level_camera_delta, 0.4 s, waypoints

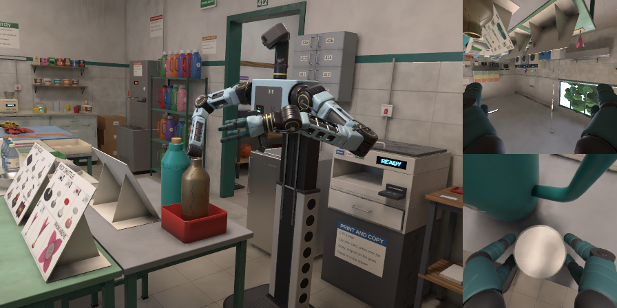R -225 547 1741, -23 91 -35, -84 1 55, 72, tips 19 -44 131, 19 44 131, -19 44 131, -19 -44 131. L -20 152 1170, -96 24 11, -11 1 -99, 112, tips 18 86 119, 19 -87 118, -19 -87 119, -19 87 119. Base. Camera 590, 1 19 98, 100 -5 0

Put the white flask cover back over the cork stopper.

R499500499500500500484t500509500i500492500m500495500r500508500 L500500500t500500500m500500500r500500500 B500500500
